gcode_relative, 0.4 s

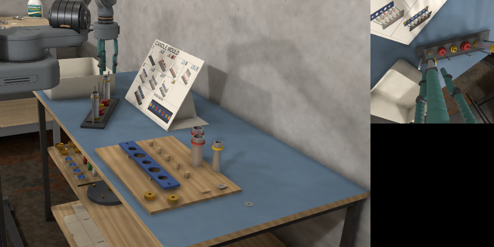R 486 419 156, 1 0 -100, -4 -100 0, 49. Base. Camera -215 -1425 693, 48 80 -37, 87 -50 5

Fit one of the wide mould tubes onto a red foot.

G91 G1 X6.4 Y-47.1 Z27.2
